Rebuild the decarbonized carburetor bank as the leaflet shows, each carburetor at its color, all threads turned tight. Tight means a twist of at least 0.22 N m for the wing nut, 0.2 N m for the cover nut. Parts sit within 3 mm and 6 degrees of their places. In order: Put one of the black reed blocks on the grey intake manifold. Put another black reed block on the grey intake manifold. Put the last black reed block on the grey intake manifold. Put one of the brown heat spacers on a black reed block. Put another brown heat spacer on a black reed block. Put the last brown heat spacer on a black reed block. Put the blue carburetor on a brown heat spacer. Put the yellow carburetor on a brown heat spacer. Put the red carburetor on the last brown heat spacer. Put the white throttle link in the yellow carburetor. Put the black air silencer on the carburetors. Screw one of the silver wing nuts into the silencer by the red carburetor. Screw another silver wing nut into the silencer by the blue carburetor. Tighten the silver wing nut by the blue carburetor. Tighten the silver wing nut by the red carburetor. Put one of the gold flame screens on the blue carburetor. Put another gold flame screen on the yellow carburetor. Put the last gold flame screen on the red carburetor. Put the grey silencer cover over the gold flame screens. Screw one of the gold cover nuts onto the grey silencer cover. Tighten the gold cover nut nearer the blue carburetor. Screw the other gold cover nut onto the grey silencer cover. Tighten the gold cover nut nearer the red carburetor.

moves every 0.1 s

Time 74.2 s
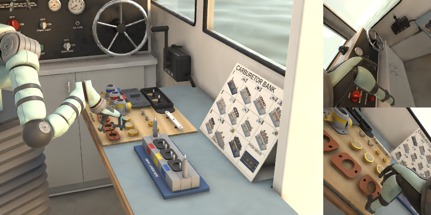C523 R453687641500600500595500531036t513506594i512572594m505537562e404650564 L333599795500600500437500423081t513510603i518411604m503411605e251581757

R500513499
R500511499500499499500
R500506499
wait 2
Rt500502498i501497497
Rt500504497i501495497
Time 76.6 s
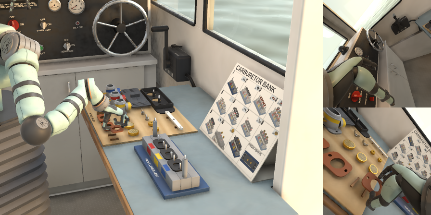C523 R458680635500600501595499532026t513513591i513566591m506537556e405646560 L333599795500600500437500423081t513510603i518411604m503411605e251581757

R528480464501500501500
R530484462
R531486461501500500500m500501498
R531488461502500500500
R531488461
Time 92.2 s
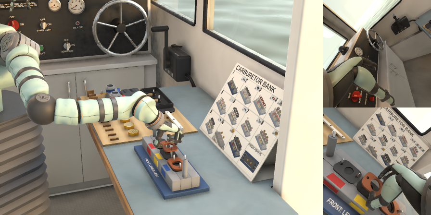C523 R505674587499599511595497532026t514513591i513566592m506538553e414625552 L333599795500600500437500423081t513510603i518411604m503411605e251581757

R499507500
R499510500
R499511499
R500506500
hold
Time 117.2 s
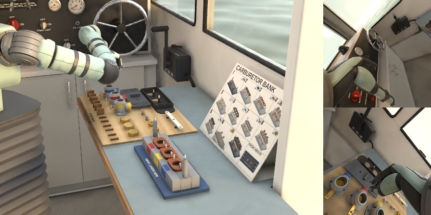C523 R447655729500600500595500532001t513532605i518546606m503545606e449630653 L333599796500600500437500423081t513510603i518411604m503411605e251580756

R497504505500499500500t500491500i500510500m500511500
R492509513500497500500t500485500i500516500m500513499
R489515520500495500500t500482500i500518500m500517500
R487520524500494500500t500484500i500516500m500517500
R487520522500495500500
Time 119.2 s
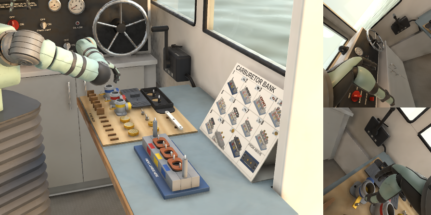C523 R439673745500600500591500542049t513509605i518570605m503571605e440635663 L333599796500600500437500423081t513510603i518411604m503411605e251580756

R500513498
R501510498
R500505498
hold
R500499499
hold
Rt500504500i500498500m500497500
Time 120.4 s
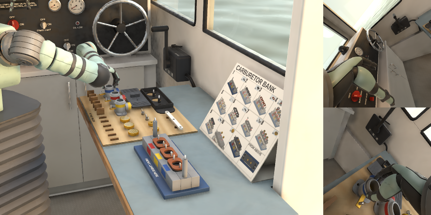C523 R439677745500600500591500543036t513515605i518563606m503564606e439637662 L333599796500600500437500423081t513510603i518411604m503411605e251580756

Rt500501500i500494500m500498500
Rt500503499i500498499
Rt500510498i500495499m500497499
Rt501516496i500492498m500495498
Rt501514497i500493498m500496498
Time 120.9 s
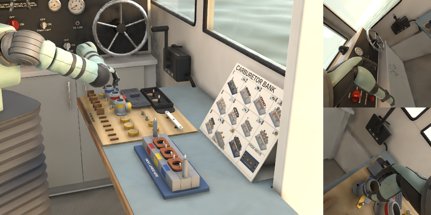C523 R439677745500600500591500543033t513516604i518562605m503563605e439637662 L333599796500600500437500423081t513510603i518411604m503411605e251580756

Ri499492498m500494498
hold
Ri499491499
R500498498
hold
R500495498
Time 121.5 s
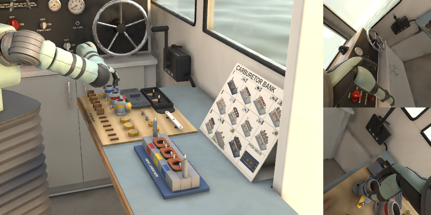C523 R439677745500600500591500543033t513516604i518562606m503563605e439637662 L333599796500600500437500423081t513510603i518411604m503411605e251580756

R500492499
R500490499t500510498i500493498m501496499
R500490498
R500492498
Rt501512498i500492498
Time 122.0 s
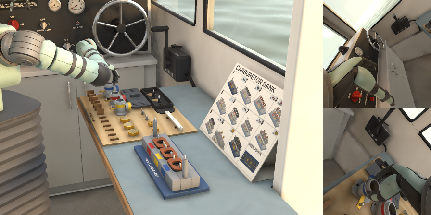C523 R439674745500600500591500543033t513516604i518561605m503562605e440636662 L333599796500600500437500423081t513510603i518411604m503411605e251580756

R500498499t501514497i499491498m500495499
Rt501516497i499490498
hold
hold
hold
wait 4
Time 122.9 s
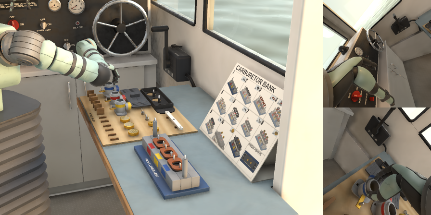C523 R439674745500600500591500543032t513517604i518561605m503562605e440636663 L333599796500600500437500423081t513510603i518411604m503411605e251580756

R501488496
R502478493e507491498
R504468487
R508462480
R513468468
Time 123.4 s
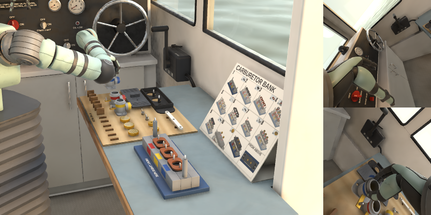C523 R442660738500600501590500543032t513517604i518561605m503562605e444632659 L333599796500600500437500423081t513510603i518411604m503411605e251580756

R518477458499501500500
R520484452499502500500
R521490450
R521492450499501499500
R521492450499502499500
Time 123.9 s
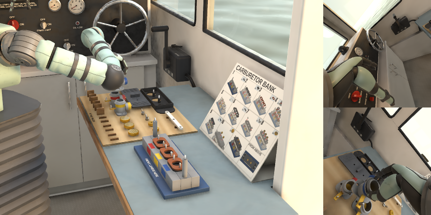C523 R453653712501600500591499541032t513517604i518561605m503562605e454630637 L333599795500600500437500423081t513510603i518411604m503411605e251580756

R521493449
R521493449499501500500
R520492450499502500500
R521492450
R521493450499501500500e495483444
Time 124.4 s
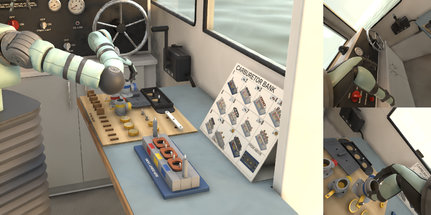C523 R464650685501600500592499538032t513517604i518561605m503562605e457623607 L333599795500600500436500423081t513510603i518411604m503411605e251580756

R521493449499502500500e490482445
R520493450e485478446
R520492450499501499500e481473449
R520492451499501499500e477478453
R519492452e473493458
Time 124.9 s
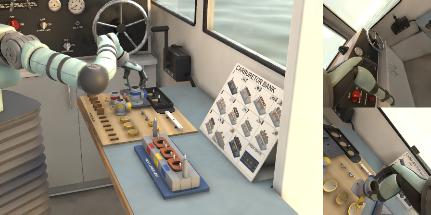C523 R475647658501600499593499537032t513517604i518561605m503562605e447611577 L333599795500600500436500423081t513510603i518411604m503411605e251580756

R520491452499502499500e471509464
R520493450t502515497
R520493450499502499500
R520493449
R521495449498502500500
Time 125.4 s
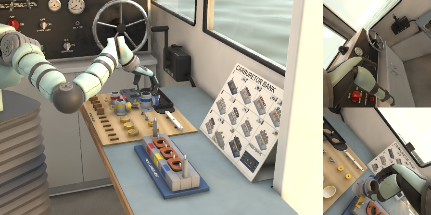C523 R486643630502600498594499535032t513517604i517561605m503562605e430620561 L333599795500600500436500423081t513510603i518411604m503411605e251580756

R520497450498503500500e478518489
R519500451
R519503451
R520507451499502499500
R519511451
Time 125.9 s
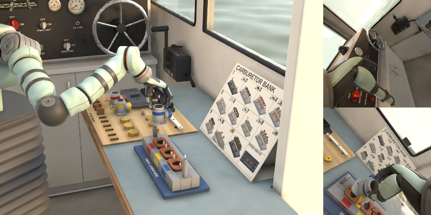C523 R497645603503600497595498532032t513517604i517561605m503562605e420628557 L333599795500600500436500423081t513510603i518411604m503411605e251580756

R519513452500502500500
R519513453
R518513453499502500500e498511505
R518513455
R515513461
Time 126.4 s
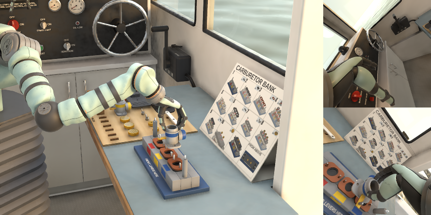C523 R508652577503600496595498530032t513517604i517561605m503562605e417633558 L333599795500600500437500423081t513510603i518411604m503411605e251580756

R512511469500501500500
R508511478
R505512488499501500500
R501508495
hold
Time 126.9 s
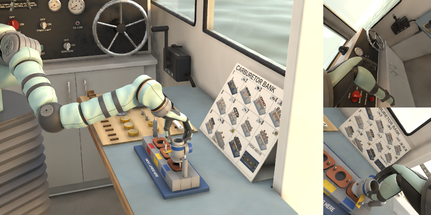C523 R511658568503600496596498529032t513517604i517561605m503562605e419634559 L333599795500600500437500423081t513510603i518411604m503411605e251580756

hold
R499498501
hold
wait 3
R498497501t500515497
R498497502
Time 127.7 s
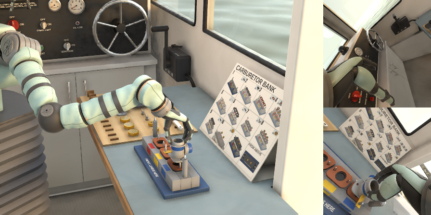C523 R511658569503600496596499529032t513517604i517561605m503562605e419635559 L333599795500600500437500423081t513510603i518411604m503411605e251580756

R498497501
hold
hold
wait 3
R499498499
R499500499
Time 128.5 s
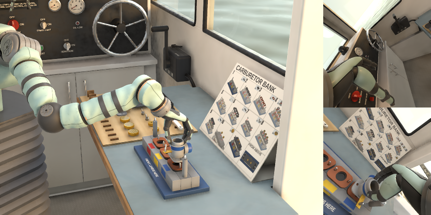C523 R511658569503600496596499529032t513517604i517561605m503562605e418635559 L333599795500600500437500423081t513510603i518411604m503411605e251580756

R499501499
R499502500
R499504500
R498505500
R499506500
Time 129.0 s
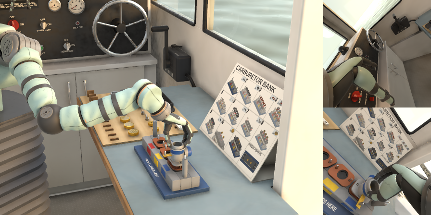C523 R511661569503600496596499529032t513517604i517561605m503562605e418636560 L333599795500600500437500423081t513510603i518411604m503411605e251580756

R499506500
R499503501
hold
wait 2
Rt501507499i500495499m500497499
Rt501500500i500499500m500499500
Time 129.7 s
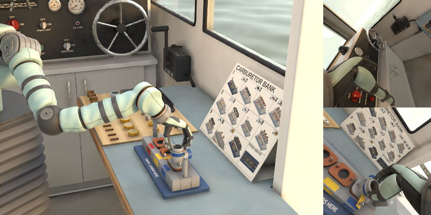C523 R511663569503600496596499529033t513516604i518561605m503562605e418637560 L333599795500600500437500423081t513510603i518411604m503411605e251580756

Rt500499500i500501500m500501500
Rt500499500i500502500m500502500
Rt500499500i500503500m500503500
Rt500498500i500503500m500503500
R499499499t500494500i500506500m500506500
Rt500495500
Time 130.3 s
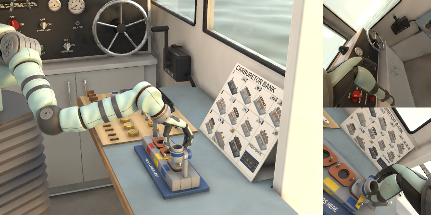C523 R511663569503600496596499529041t513512605i518566605m503567605e418637560 L333599795500600500437500423081t513510603i518411604m503411605e251580756

hold
Rt500499500
hold
hold
R499486501t500499500i500501500m501501500
R497474506
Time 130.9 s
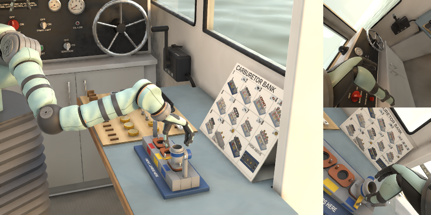C523 R511660569503600496596498529049t513509605i518570605m503570605e418636560 L333599795500600500437500423081t513510603i518411604m503411605e251580756

R490476521501500500500
R482484537e494501497
R478492546e494505499
R477498549501499501500e496504500
R478500550e499503501
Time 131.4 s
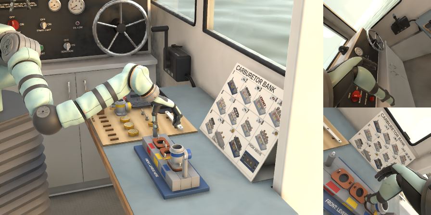C523 R501654592503600496596499529049t513508605i518570605m504571605e415636558 L333599795500600500437500423081t513510603i518411604m503411605e251580756

R478500551e502502502
R477500550e505501504
R477500550501499501500
R478500550
R478501550
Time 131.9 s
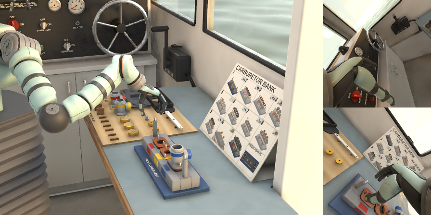C523 R489655619502600496595499530049t513508605i518570605m504571605e419635560 L333599795500600500437500423081t513510603i518411604m503411605e251580756

R477502550502499501500
R477504550e522501517
R478506550e525503522
R478506550e527502526
R478506549e527503530
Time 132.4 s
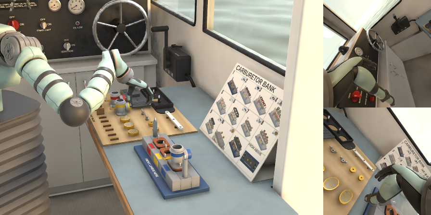C523 R478659648502600498595499530049t513508605i518570605m504571605e433635570 L333599795500600500437500423081t513510603i518411604m503411605e251580756

R478506549501499501500e525507534
R478506549e523510540
R478506549502499501500e519514545
R478507549e513518548
R478508549e508519551
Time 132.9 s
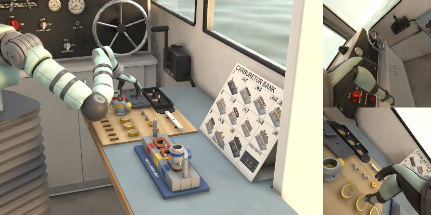C523 R466664675501600499595500531049t513508605i518570605m504571605e444641594 L333599795500600500437500423081t513510603i518411604m503411605e251580756

R478507548501499500500e503518552
R478508546
R481507541
R484506533501499501500
R489507523
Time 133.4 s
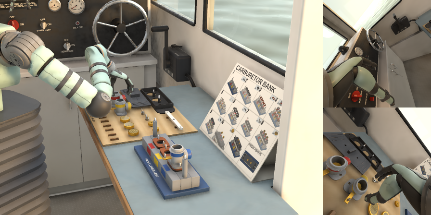C523 R456669698500600499595500532049t513508605i518570605m504571605e444650619 L333599796500600500437500423081t513510603i518411604m503411605e251580756

R493508514
R496505506
hold
hold
hold
hold
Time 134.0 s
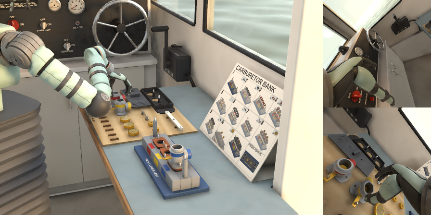C523 R455671701500600500594500533049t513508605i518570605m504571605e443651623 L333599795500600500437500423081t513510603i518411604m503411605e251580756

hold
R501499498
R501499497
hold
hold
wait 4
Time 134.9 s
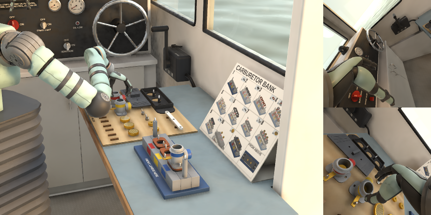C523 R455671701500600500595500533049t513508605i518570605m504571605e443651622 L333599795500600500437500423081t513510603i518411604m503411605e251580756

R500506500501501500500
R501513501501502500500
R501513500
R500511499
R499506499
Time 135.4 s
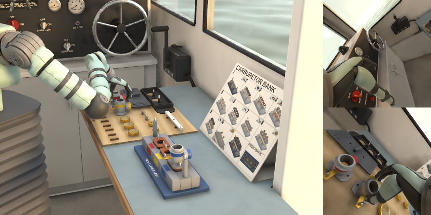C523 R456677701500600500595500531049t513508605i518570605m504571605e442652621 L333599795500600500437500423081t513510603i518411604m503411605e251580756

hold
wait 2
Rt500505500i500495500m500495500
hold
Ri500495500m500495500
Rt500504500i500495500m500495500
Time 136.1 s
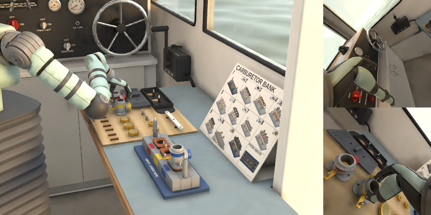C523 R456677701500600500595500531041t513512605i518566605m504566605e442652621 L333599795500600500437500423081t513510603i518411604m503411605e251580756

Rt500504500i500495500m500495500
Rt500504500i500495500m500495500
Rt500499500i500498500m499500500
Rt500505499i500497499m500498499
Rt500512498i500494499m500497499
hold
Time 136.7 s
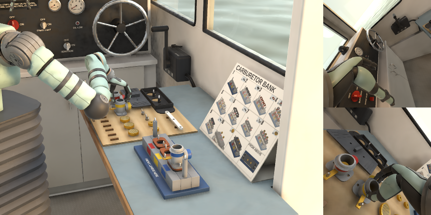C523 R456677701500600500595500531034t513515604i518561605m503563605e442652621 L333599795500600500437500423081t513510603i518411604m503411605e251580756

Ri500494499m500495499
Ri499493499
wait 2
R502491495
R504483490
R509477479
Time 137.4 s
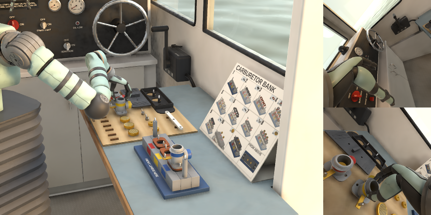C523 R456674699500600501595500531033t512516604i517561605m503562605e442651620 L333599796500600500437500423081t513510603i518411604m503411605e251580756

R514475467e510487472
R518477458t502512498i500492498e510482461
R520479453t502514497i500491498m500495499
R521480452t502516497
R521480452
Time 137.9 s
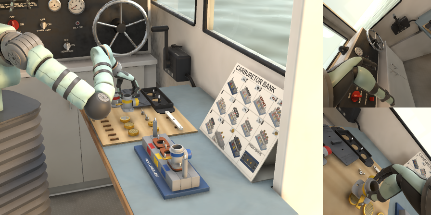C523 R466662677500600501595500531032t513516604i518561605m503561605e446642598 L333599795500600500437500423081t513510603i518411604m503411605e251580756

R521480452t501515497
R521480452i499490498e488480456
R521480452e483485460
R520480452e480490465
R520480453e480494472
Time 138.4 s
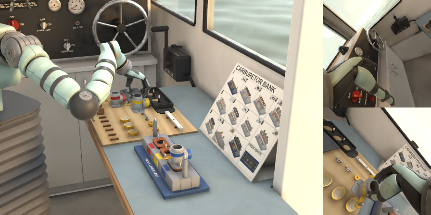C523 R477652651500600501595500531032t513516604i517561605m503562606e438632574 L333599795500600500437500423081t513510603i518411604m503411605e251580756

R521481453
R521481452
R521482451
R521488450e482508489
R521495449e483513494
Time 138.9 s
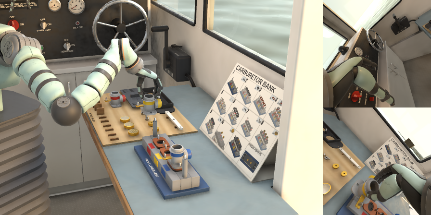C523 R489643624500600501595500532032t513516604i517561605m503562606e427632564 L333599795500600500437500423081t513510603i518411604m503411605e251580756

R521502450
R521508451
R520515452
R519521455
R516522461499500500500e494516507
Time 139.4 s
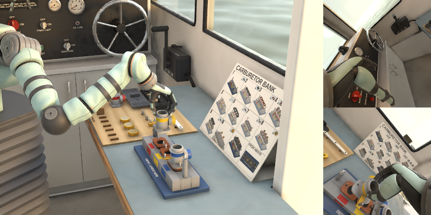C523 R500649598500600501595500531032t513516604i517561605m503562606e420639563 L333599795500600500436500423081t513510603i518411604m503411605e251580756

R513519468
R509517479
R504515488
R501508495
hold
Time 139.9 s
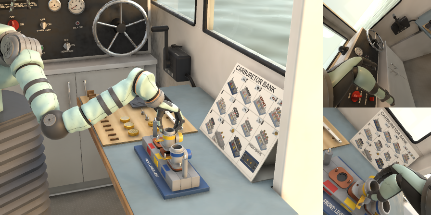C523 R505657587500600500595500532032t513516604i517561605m503562606e418643565 L333599795500600500437500423081t513510603i518411604m503411605e251580756

R499499500
hold
hold
hold
hold
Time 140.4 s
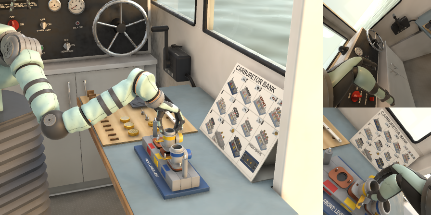C523 R505658587500600500595500532032t513516604i517561605m503562606e418643565 L333599795500600500437500423081t513510603i518411604m503411605e251580756

hold
R498497501
hold
hold
hold
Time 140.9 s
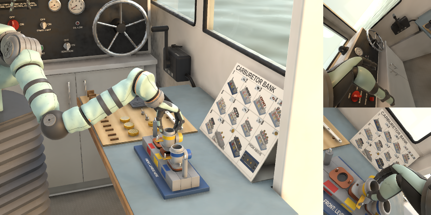C523 R505658587500600500595500531032t513516604i517561605m503562606e418643565 L333599795500600500437500423081t513510603i518411604m503411605e251580756

hold
hold
hold
R498499501498501497500
R498500501496502495500t500515497i500490498m501495498
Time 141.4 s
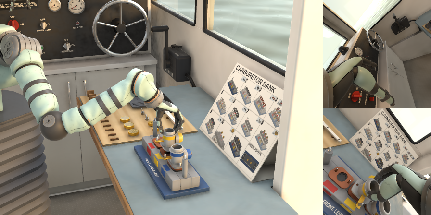C523 R505658587503600498595498530032t513516604i517561605m503562606e418644565 L333599795500600500437500423081t513510603i518411604m503411605e251580756

R499501500
R499502500500500500500
R499504500
R499505500
R499506500
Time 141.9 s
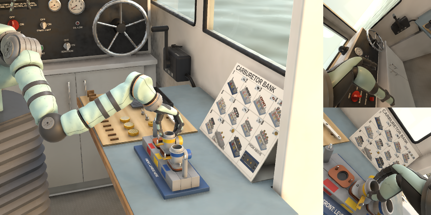C523 R505661587503600497595498530032t512516604i518561605m504562605e416646566 L333599795500600500437500423081t513510603i518411604m503411605e251580756

R499507499
hold
R499500500
hold
hold
Rt501511498i500493498m500496499
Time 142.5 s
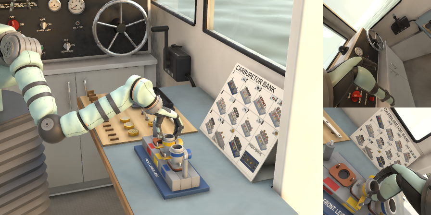C523 R505663587503600497595498530032t512516604i518561605m504562605e416647567 L333599795500600500437500423081t513510603i518411604m503411605e251580756

Rt500504500i500498500m500499500
Rt500499500i500501500m500501500
Rt500499500i500501500m500501500
Rt500499500i500502500m500502500
Rt500498500i500502500m500503500
Rt500495500i500506500m500506500
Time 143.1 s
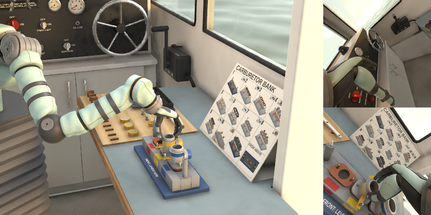C523 R505663587503600497595498530038t512514605i518563606m504564605e416647567 L333599795500600500437500423081t513510603i518411604m503411605e251580756

Rt500495500i500507500
Ri500505500
hold
Rt501500500
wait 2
R499487502t500499500i500501500m500501500
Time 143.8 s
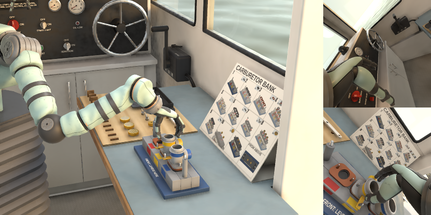C523 R505663587503600497595498530047t513509605i518569606m504569605e416647567 L333599795500600500437500423081t513510603i518411604m503411605e251580756

R497477506
R490479520m500501500e504494498
R483486535e502500501
R480492544501499501500e503501503
R479497547e504502504
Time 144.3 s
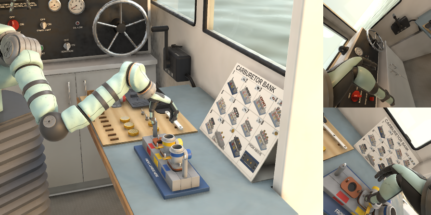C523 R499655601503600497595498530049t513508605i518570606m504570605e417645566 L333599795500600500437500423081t513510603i518411604m503411605e251580756

R479499548e506502506
R479499548e509501508
R479500547e512500510
R479501547e514501512
R479502547e517501515
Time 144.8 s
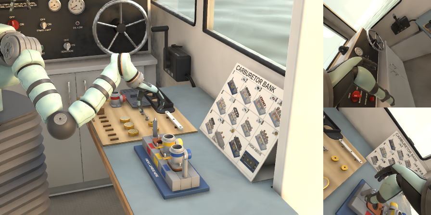C523 R488656628503600497595498531049t513508605i518570606m504570605e423646571 L333599795500600500437500423081t513510603i518411604m503411605e251580756

R479502547501499501500e518501518
R478503547e520502522
R479502546e521502526
R479502546e521503530
R479502546e519504534
